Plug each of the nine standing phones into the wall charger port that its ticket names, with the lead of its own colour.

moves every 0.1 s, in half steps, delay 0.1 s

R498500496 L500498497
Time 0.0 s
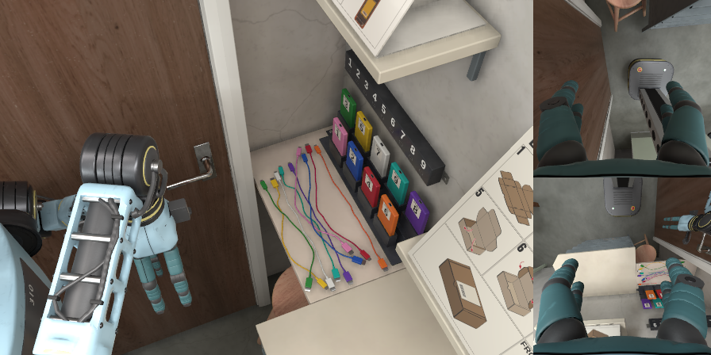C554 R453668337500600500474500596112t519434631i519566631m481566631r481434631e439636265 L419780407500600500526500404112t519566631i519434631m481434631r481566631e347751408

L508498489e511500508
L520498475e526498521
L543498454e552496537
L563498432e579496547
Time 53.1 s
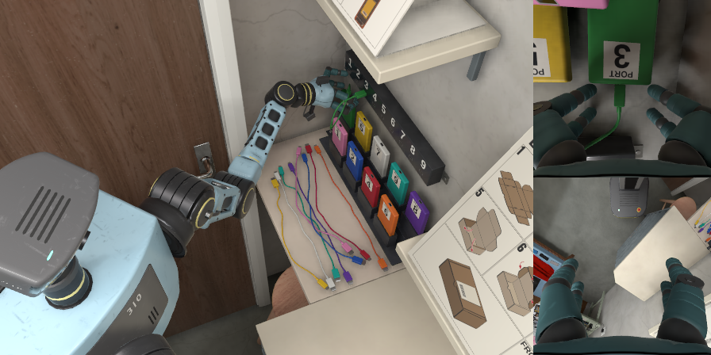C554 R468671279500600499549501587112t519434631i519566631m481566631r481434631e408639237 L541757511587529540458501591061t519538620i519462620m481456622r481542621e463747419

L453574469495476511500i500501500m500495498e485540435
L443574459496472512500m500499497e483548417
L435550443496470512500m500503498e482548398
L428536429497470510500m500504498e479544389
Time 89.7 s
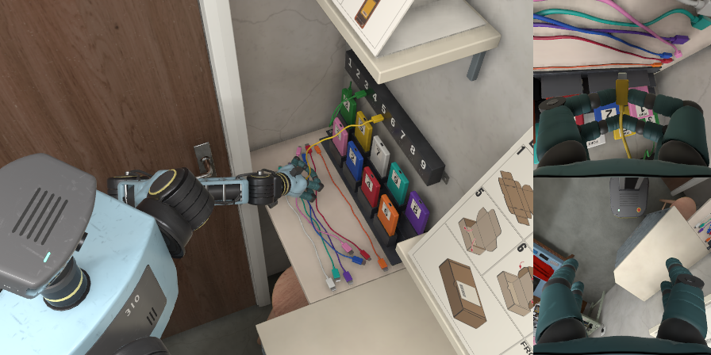C554 R467671278500600500549500587112t519434631i519566631m481566631r481434631e408639237 L513788465559557557441483579006t519511607i519489608m481495607r481505607e409736414

L602404561493526517500e580486577
L605400556492530504500e580504553
L600394557493530490500e579520530
L588388556494530467500e560518516
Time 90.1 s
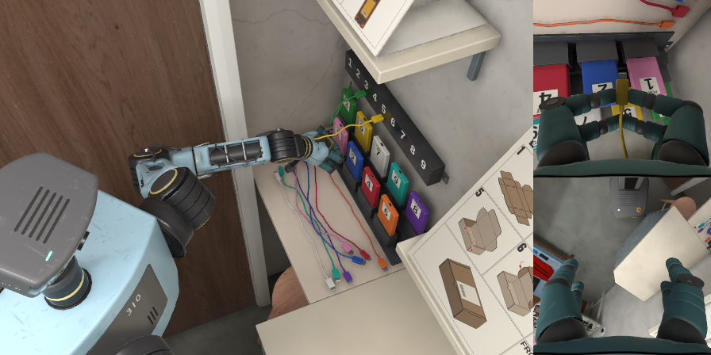C554 R468671278500600500549500587112t519434631i519566631m481566631r481434631e408639237 L529774475562564545455482587006t519511607i519489608m481495607r481505607e420732427

L575384554497530446500e538504515
L555392550501526430500e516498509
L541400546505520417500e514518490
L536428543507512429500e536544477
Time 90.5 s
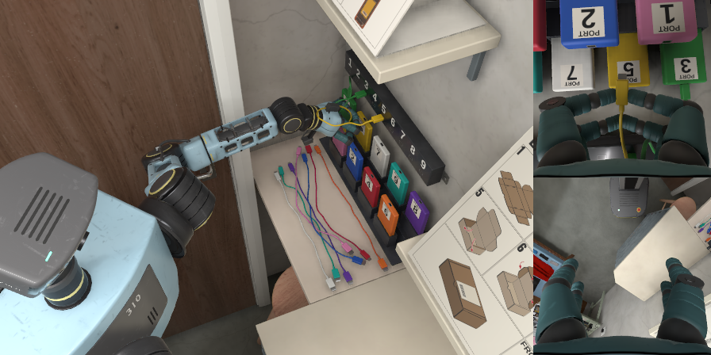C554 R468671278500600500549500587112t519434631i519566631m481566631r481434631e408639237 L542756483584545531467495594006t519511607i519489608m481495607r481505607e428734430

L542462540506504450500e560546479
L547494531
L545510520
L531514512
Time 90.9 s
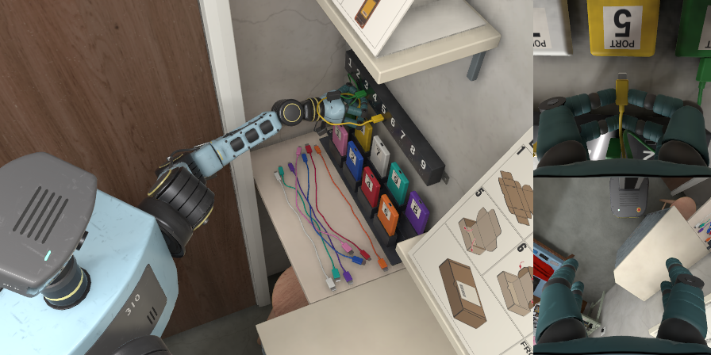C554 R468671278500600500549500587112t519434631i519566631m481566631r481434631e408639237 L550749489594520529471501596006t519511607i519489608m481495607r481505607e435739428

hold
L502504501
L498500499
hold
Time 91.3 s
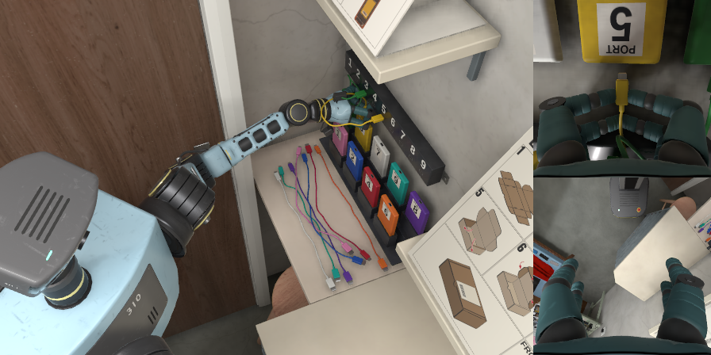C554 R468671278500600500549500587112t519434631i519566631m481566631r481434631e407639237 L553751490594519529470501596006t519511607i519489608m481495607r481505607e440741428

hold
hold
L497500498502500494500
L495500497504500488500
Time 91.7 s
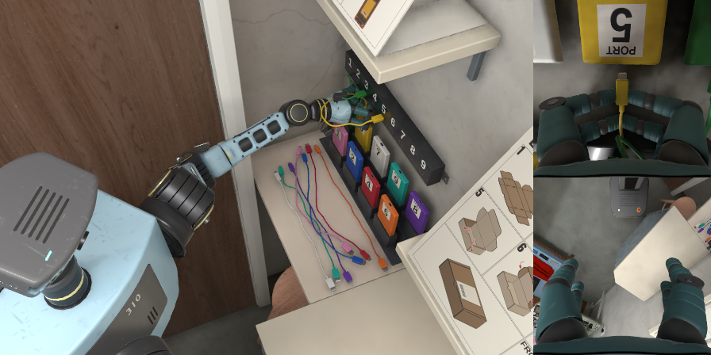C554 R468671278500600500549501587112t519434631i519566631m481566631r481434631e408639237 L553751490594519529470501596006t519511607i519489608m481495607r481505607e440740428

L493500495504500483500
L493500495504498483500
L495502497504498488500
L497504498
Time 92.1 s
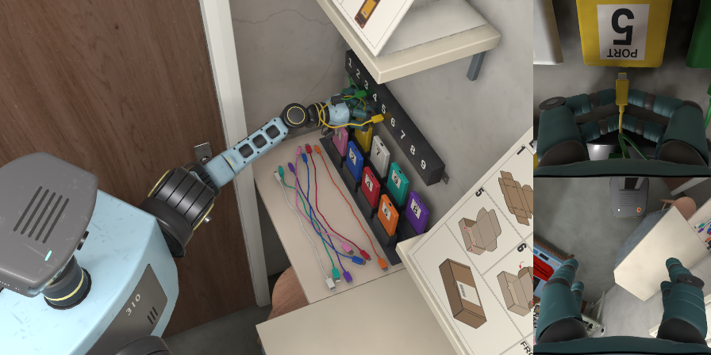C554 R468671278500600500549500587112t519434631i519566631m481566631r481434631e408639237 L552751490595511530470501595006t519511607i519489608m481495607r481505607e443745423

L497502498501500496500
hold
L496500499
hold
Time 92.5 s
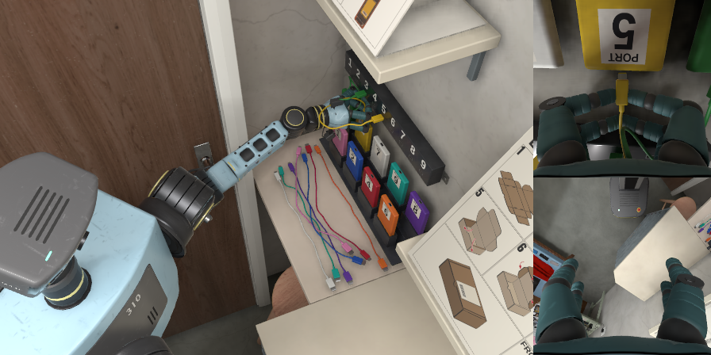C554 R468671278500600500549501587112t519434631i519566631m481566631r481434631e408639237 L552752490595508530470501595006t519511607i519489608m481495607r481505607e444747421

hold
hold
L500498500498498506500
L500498500497498510500
L502498501497498515500
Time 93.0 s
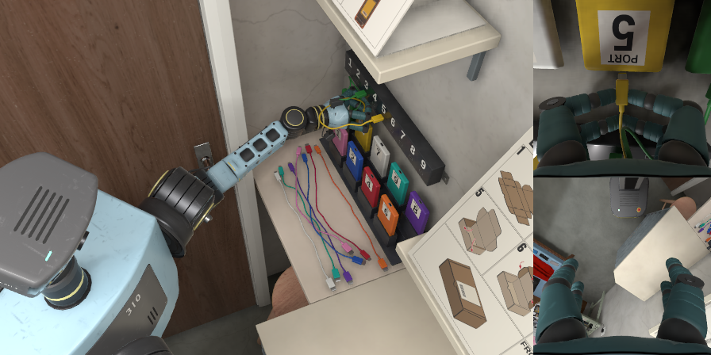C554 R468671278500600500549500587112t519434631i519566631m481566631r481434631e408639237 L552752490595509530470501595006t519511607i519489608m481495607r481505607e444747421

L502498501495498514500e475460541
L500498500497498510500
L498498499498498506500
hold
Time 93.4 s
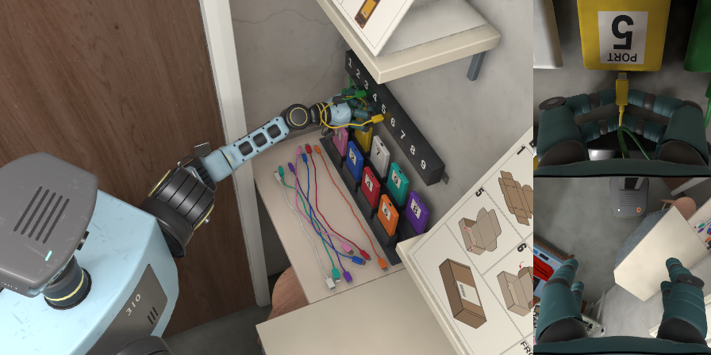C554 R468671278500600500549500587112t519434631i519566631m481566631r481434631e408639237 L553752490594517531468501595006t519511607i519489608m481495607r481505607e440742427

hold
hold
hold
hold
hold
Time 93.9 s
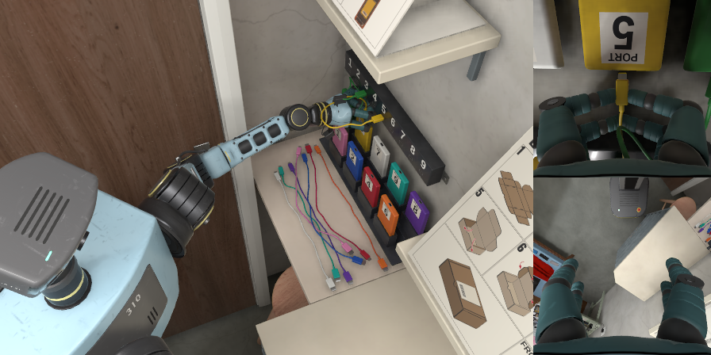C554 R468671278500600500549501587112t519434631i519566631m481566631r481434631e408639237 L553752490593518531468501595006t519511607i519489608m481495607r481505607e440740428

hold
L497496498
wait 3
L496500499
L496502499
L496504499
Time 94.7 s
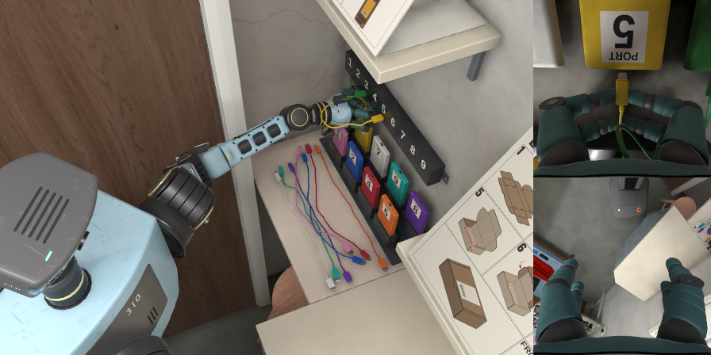C554 R468671278500600500549500587112t519434631i519566631m481566631r481434631e408639237 L553752490593518531468501595006t519511607i519489608m481495607r481505607e439740428

L496504499
L497504498
L498506499
L498510499
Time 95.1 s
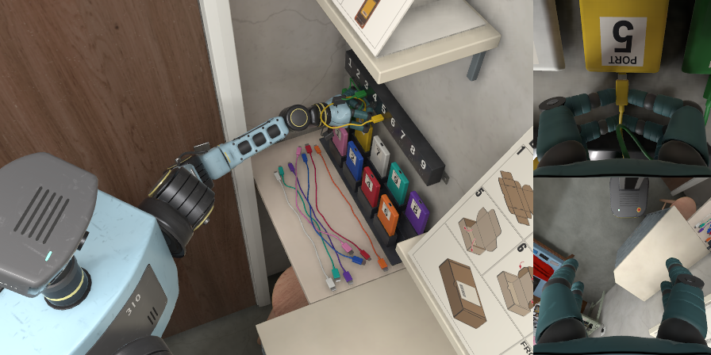C554 R468671278500600500549500587112t519434631i519566631m481566631r481434631e408639237 L553753490593518531468501595006t519511607i519489608m481495607r481505607e440741427

L500512500
L502516501
L502518501
L503522502
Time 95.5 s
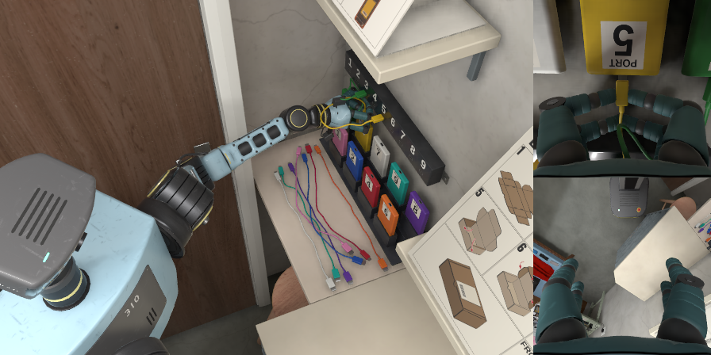C554 R467671278500600500549500587112t519434631i519566631m481566631r481434631e408639237 L553754490593517531468501595006t519511607i519489608m481495607r481505607e441742427

L503524502
hold
L504522505
hold
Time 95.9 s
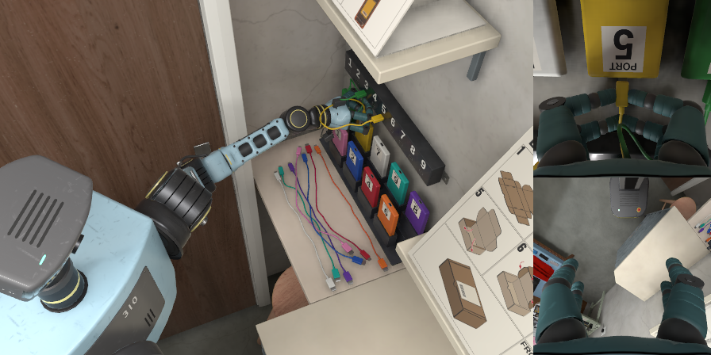C554 R467671277500600500549500587112t519434631i519566631m481566631r481434631e408639237 L553754490593517531468501595006t518511607i519489608m481495607r481505607e442742426

hold
hold
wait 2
L507522505
L508524506
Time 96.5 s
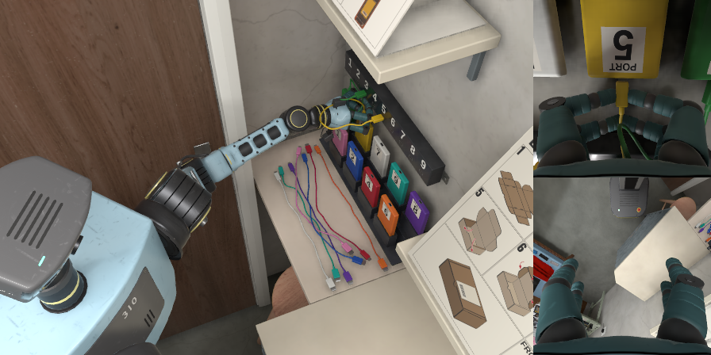C554 R467671277500600500549500587112t519434631i519566631m481566631r481434631e408639237 L553754490593518531468501595006t518511607i519489608m481495607r481505607e442742427

L508526506
L507526505
hold
hold
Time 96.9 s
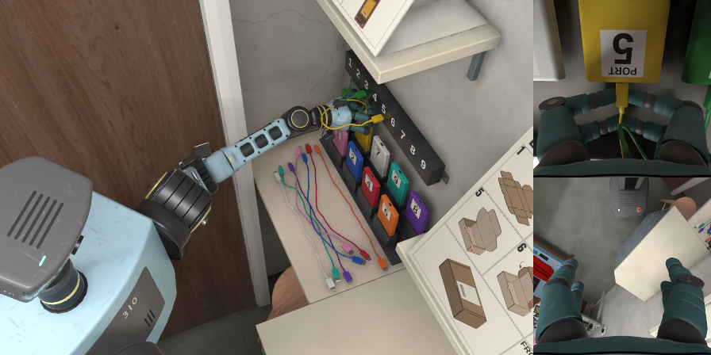C554 R467671277500600500549500587112t519434631i519566631m481566631r481434631e408639237 L553755490593518531468501595006t518511607i519489608m481495607r481505607e443742427

hold
L497508500t500491494i500516488m500512490r500488490
L496498499t500503505i500502502m500497504r500503504
L496496499t500517510i500482511m500478511r500523511
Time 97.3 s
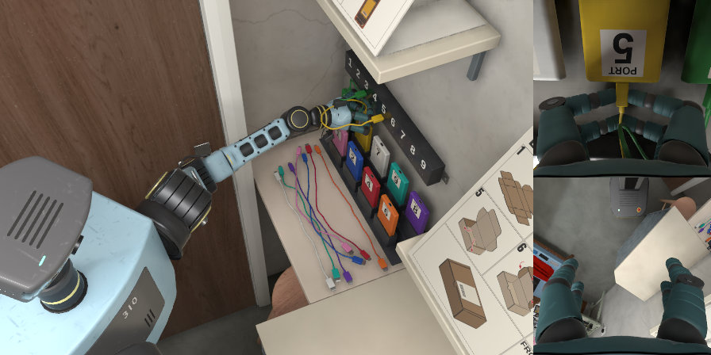C554 R467671277500600500549500587112t519434631i519566631m481566631r481434631e408639237 L553755490593518531468501595006t518511607i519489608m481495607r481505607e442742427

L496496499t500524511i500474511m500468512r500532512
L495494497t500524508i500472509m500471509r500528509
L492492494t500513504i500485504m500479505r500523506
L486494492500498500500t500505501i500494501m500486502r500519504
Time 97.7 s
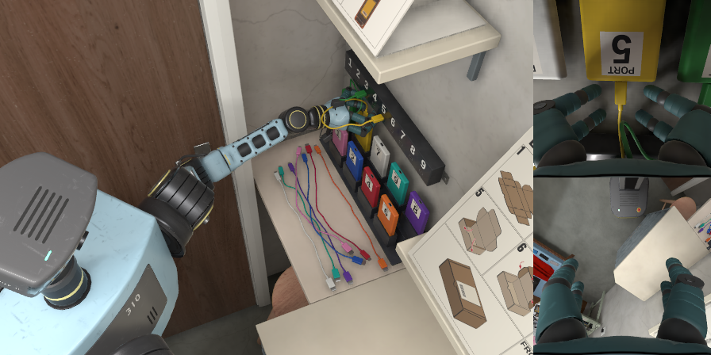C554 R467671278500600500549500587112t519434631i519566631m481566631r481434631e408639237 L552755490593518532468501595059t519537620i519462620m481465620r481531618e440742426

L477500491499494502500m500496500r500515502
L473516490499492502500m500501500r500507501
L469530488499492502500r500499500
L469548485499492502500r500497499
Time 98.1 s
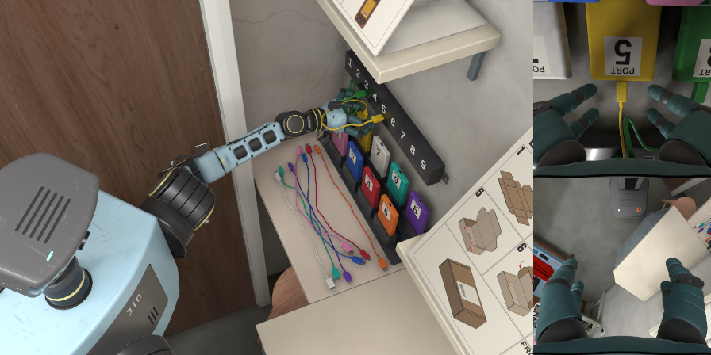C554 R468671279500600499549501587112t519434631i519566631m481566631r481434631e408639237 L549756489592519534465501594061t519538620i519461620m481461620r481542621e436742426

L467558481499492504500
L457570474498488506500t500499500i500501500
L446564469498486506500r500498500
L430548457497484505500
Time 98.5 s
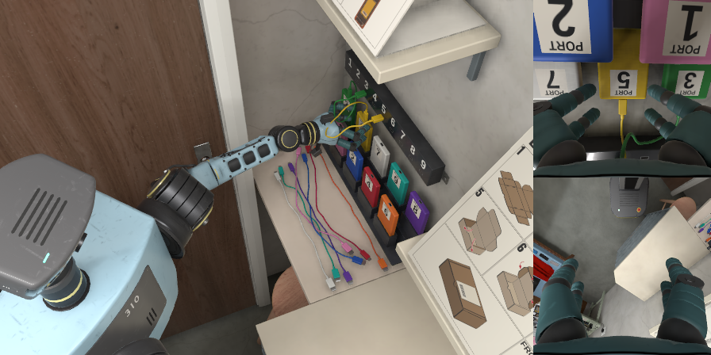C554 R468671278500600500549500587112t519434631i519566631m481566631r481434631e408639237 L543765486589521539460501591061t518539620i519461620m481462620r481539620e433744422

L420534447497486505500r500499500
L435520456498490503500
hold
hold
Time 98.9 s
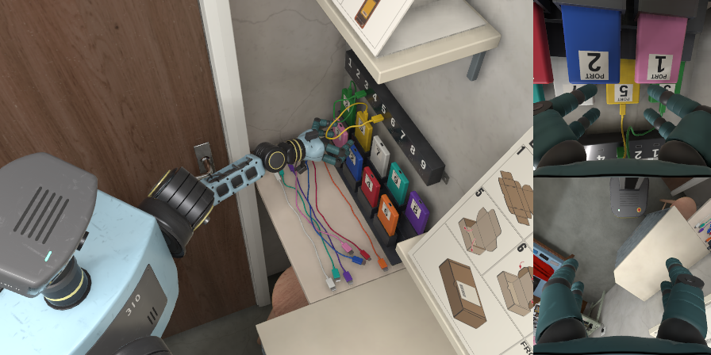C554 R467671278500600500549500587112t519434631i519566631m481566631r481434631e408639237 L532771479586524545453501588060t518538620i519462620m481462620r481538620e425750408

hold
hold
hold
hold
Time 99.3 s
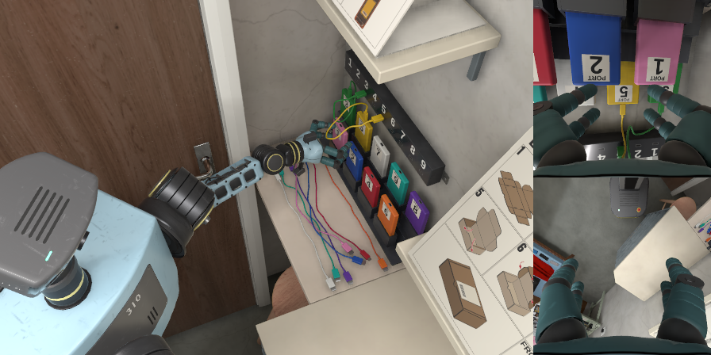C554 R468671279500600499549501587112t519434631i519566631m481566631r481434631e408639237 L532772479586524546453501588060t518538620i519462620m481462620r481538620e424751407

L495496497
hold
hold
hold
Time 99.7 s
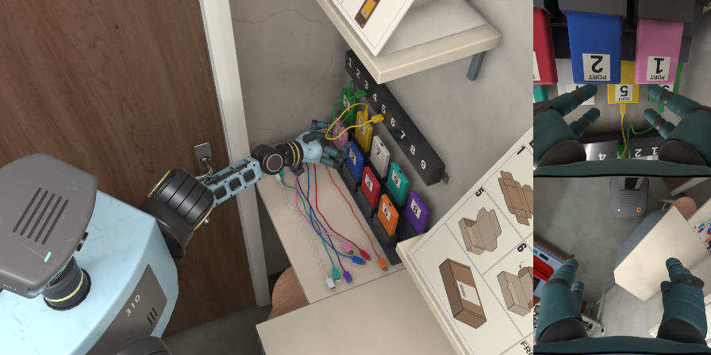C554 R468671278500600500549500587112t519434631i519566631m481566631r481434631e408639237 L531771478586524546453501588060t518538620i519462620m481462620r481538620e424751406

hold
hold
hold
hold
hold
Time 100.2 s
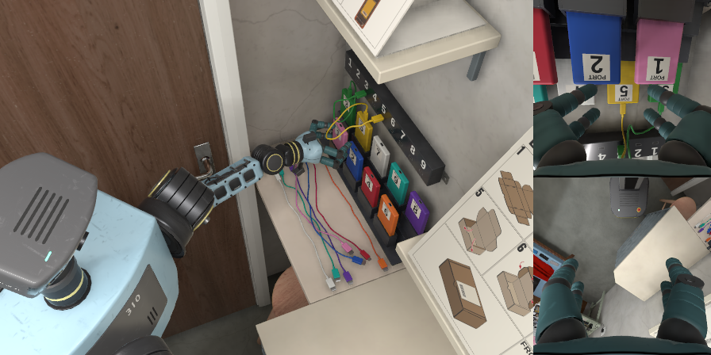C554 R468671278500600500549500587112t519434631i519566631m481566631r481434631e408639237 L531771479586524546453501588060t518538620i519462620m481462620r481538620e424751406

L487502488491504509500t500489491i500511491m500511491r500489491
L471504475477510518500t500487489i500512489m500513489r500487489
L461514455453518528500t500489491i500511491m500511491e469482509
L455522439432524533500t500491496i500509495m500509495r500491495e466468530
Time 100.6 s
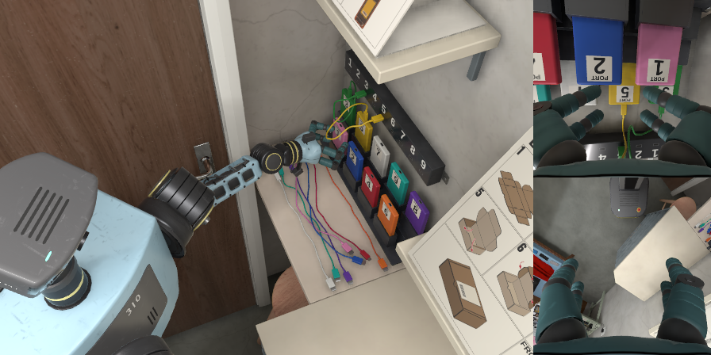C554 R468671278500600499549501587112t519434631i519566631m481566631r481434631e408639237 L530772477585529543454503589042t519529613i519470614m481470614r481530614e423750406

L459534419414522537500t500496499i500508498m500508498r500492498
L464540406406518541500t500495500i500502499m500503499r500497499
L470548390405506550500t500499499i500502499m500501499r500499499
L475550377408496557500t500496498i500505497m500504497r500496497
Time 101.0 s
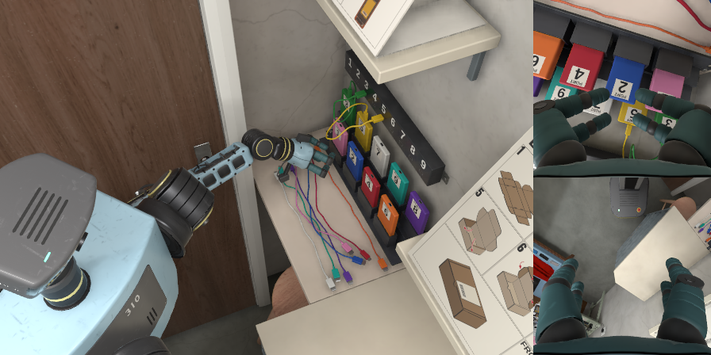C554 R468671278500600500549500587112t519434631i519566631m481566631r481434631e408639237 L523777465581557515461532586026t519521609i519479610m481479610r481521609e418746410

L481552366417480564500t500499500i500501500m500501500r500499500
L485550359429468568500t500497499i500504498m500504498r500496498
L489550354447452570500t500500501i500500501m500500501r500500501
L493548352462438571500e542526496
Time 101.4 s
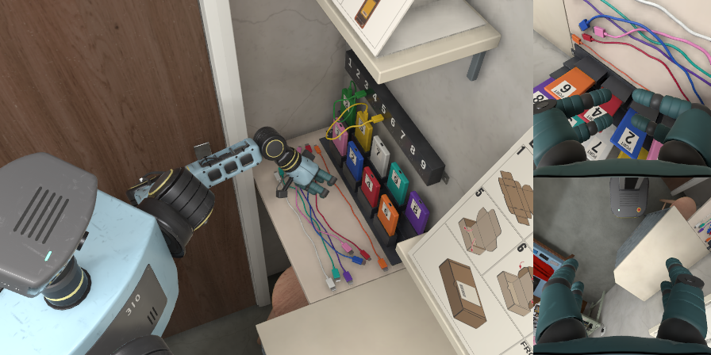C554 R468671278500600499549501587112t519434631i519566631m481566631r481434631e408639237 L520786444558580487441552562021t519518608i519481608m481481608r481519608e420743416

L496544354475426569500t500501501e552538478
L499540357487414562500e564550465
L502538366499406556500e571554450
L504538377508404547500
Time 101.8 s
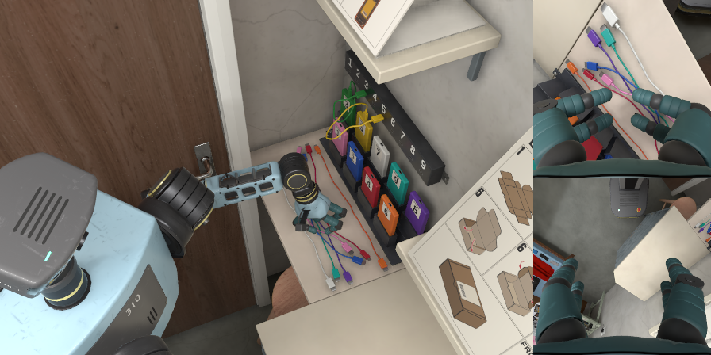C554 R468671278500600499549501587112t519434631i519566631m481566631r481434631e408639237 L518795421529595488408531525021t519519609i519481609m481481609r481519609e427748413

L505540397511408533500
L504544419514416518500
L502544450511442508500
L499540474506468502500
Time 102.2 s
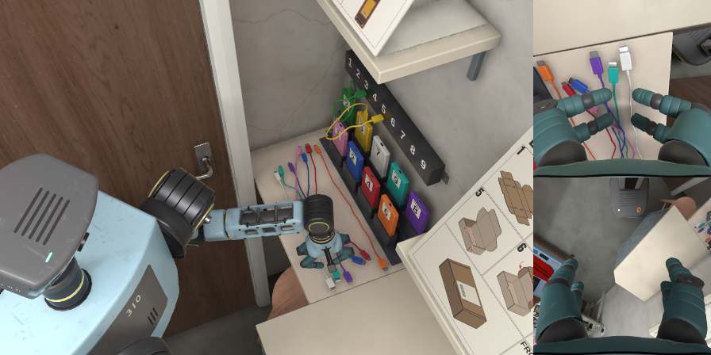C554 R468671278500600499549501587112t519434631i519566631m481566631r481434631e408639237 L519802404510599503404510475021t519519609i519481609m481481609r481519609e437756403

L497526490
hold
hold
hold
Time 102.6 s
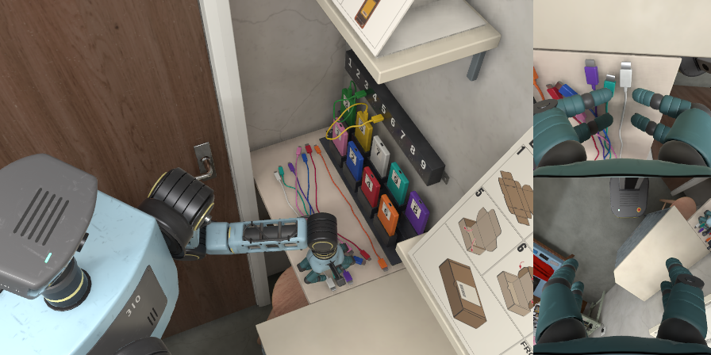C554 R468671278500600500549500587112t519434631i519566631m481566631r481434631e408639237 L519807401508599507408510462021t519519609i519481609m481481609r481519609e438758398

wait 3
L497500500
L499500502
hold
hold
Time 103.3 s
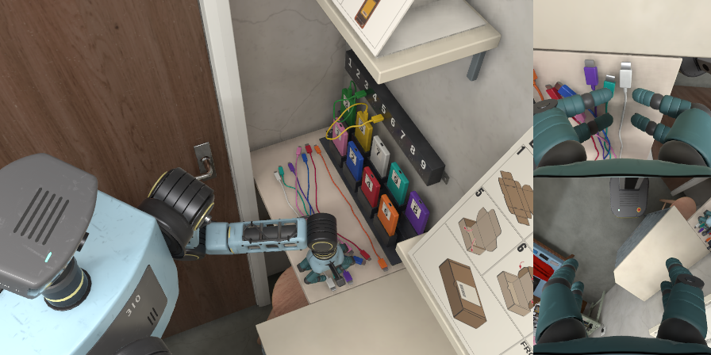C554 R468671278500600500549500587112t519434631i519566631m481566631r481434631e408639237 L519807401508599507408510463021t519519609i519481609m481481609r481519609e438758398

hold
L494510498
L492520497
L492528497
L494530498
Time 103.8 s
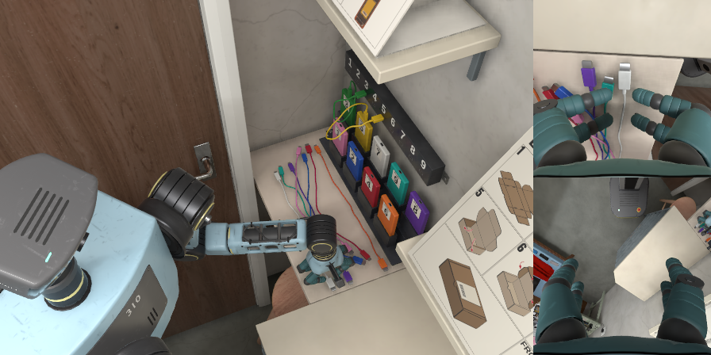C554 R468671278500600500549500587112t519434631i519566631m481566631r481434631e408639237 L518810400508599507408510463021t519519609i519481609m481481609r481519609e437758398

L496522499
hold
L494504498499500502500
L491502499498500506500
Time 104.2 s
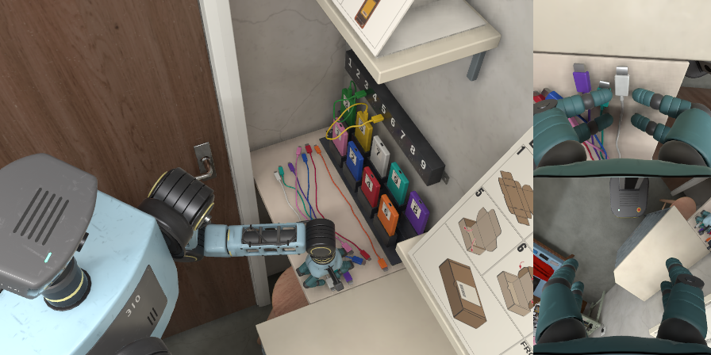C554 R468671278500600500549500587112t519434631i519566631m481566631r481434631e408639237 L518812400509599507408511463021t519519609i519482608m481481609r481519609e437758398

L488502496497500508500
L486502495496500509500
L482506494490500510500i500498502
L479508492484500508500i500498502
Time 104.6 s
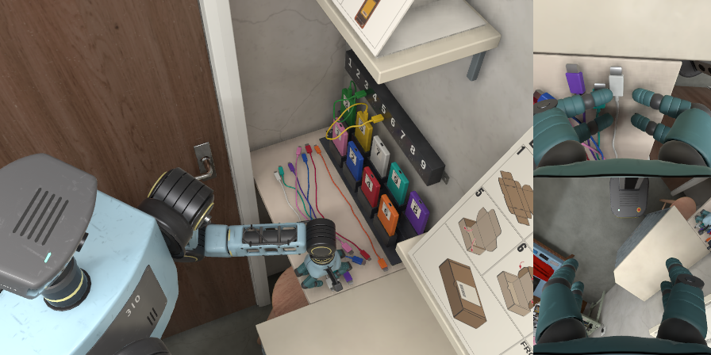C554 R468671278500600500549500587112t519434631i519566631m481566631r481434631e408639237 L516813400505600505408506462020t519519609i519482608m481481609r481519609e437758398

L480514493485500507500
L485518494t500495500i500504502m500505500r500495500
L490518497i500504501
Lt500495500i500503502m500505500r500495500
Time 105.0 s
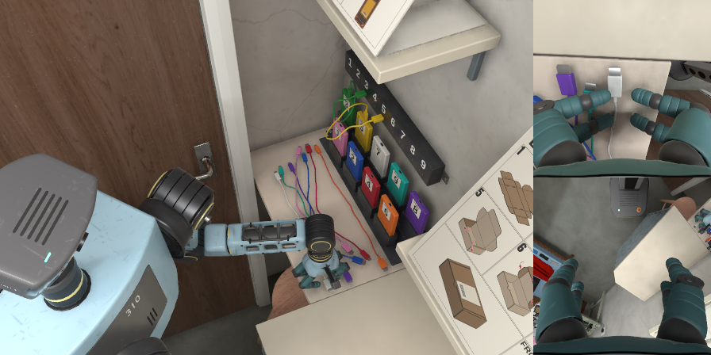C554 R468671278500600500549500587112t519434631i519566631m481566631r481434631e408639237 L514814399502600498408501462016t519515609i519483606m481484609r481516609e437758397

Lt500495500i500496503m500505500r500495500
Lt500495500m500505500r500495500
Lt500495500m500505501r500496501
Lt500495500m500504501r500496501
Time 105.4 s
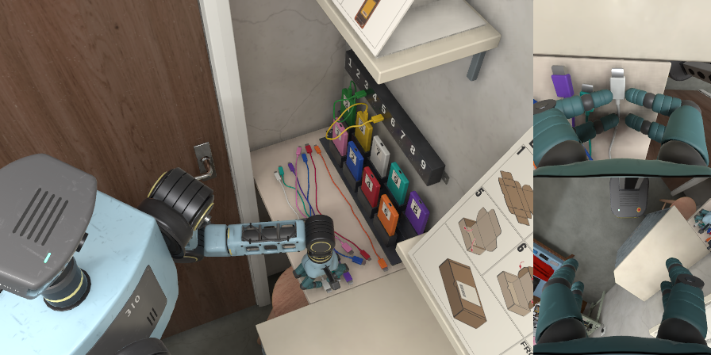C554 R468671278500600500549500587112t519434631i519566631m481566631r481434631e408639237 L514814398502600498408501462012t519510609i519482606m481489608r481511608e437758397

L497508500t500501500m500504501r500496501
Lt500501499m500505500r500496500
Li500497503m500505500r500495500
Lm500505500
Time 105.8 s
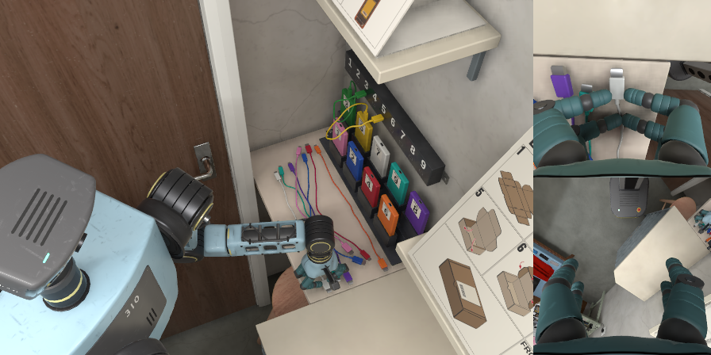C554 R468671278500600500549500587112t519434631i519566631m481566631r481434631e408639237 L514814398502600498408501462012t519509609i519481606m481493609r481507609e437758397

Lr500495500
Lm500505500r500495500
hold
Lm500501500r500495500
Lt500498498i500502500m500505496r500495496
hold
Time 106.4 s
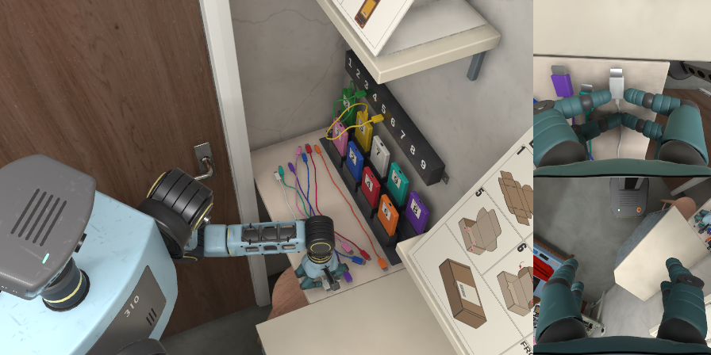C554 R467671278500600500549500587112t519434631i519566631m481566631r481434631e408639237 L514814398501600499407501462012t519509609i519481607m481493610r481505610e437758397

Lt500498499
L497506500
L497504500i500501502
L497500500
L497490500
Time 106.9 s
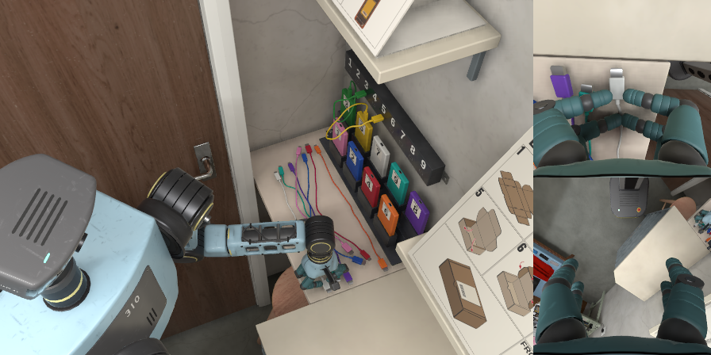C554 R468671278500600500549500587112t519434631i519566631m481566631r481434631e408639237 L514814398501600498408501462010t519508608i519482605m481493609r481505609e437758397

L497478500
L497462500
L497450500
L497458500t500499499i500502499m500506496r500494496
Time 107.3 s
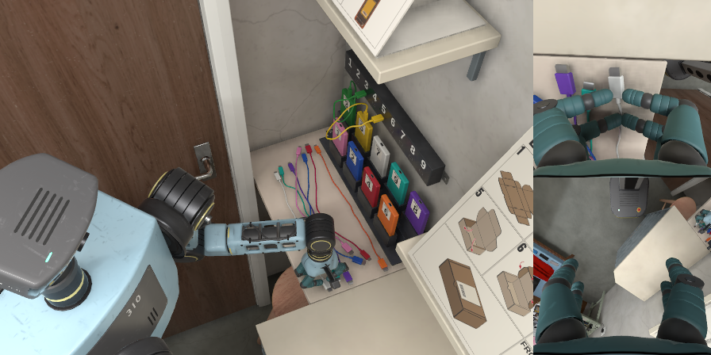C554 R468671278500600500549500587112t519434631i519566631m481566631r481434631e408639237 L514812398501600498407500462009t519507607i519482607m481493609r481505609e437758398

Li500503499m500507496
Lt500498499i500503498m500508495r500493495
Li500504498r500492495
Lt500497499m500509494r500491494
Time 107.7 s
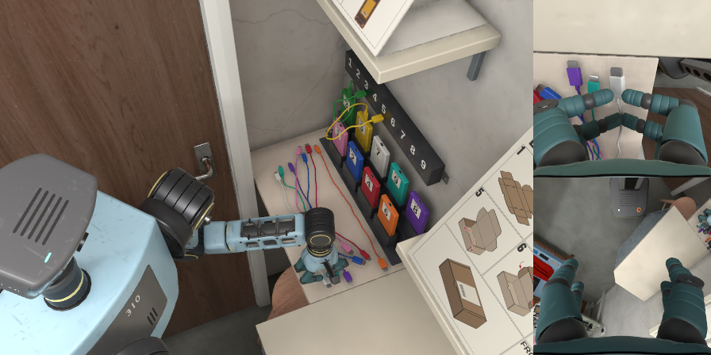C554 R468671278500600500549500587112t519434631i519566631m481566631r481434631e408639237 L514806398501600498407500462008t519507607i519483607m481494609r481505609e437758398

Li500505497
Lt500496498i500506497m500510493r500490493
L497502500i500507496m500511492r500489492
L494518498t500496497m500512491r500489491
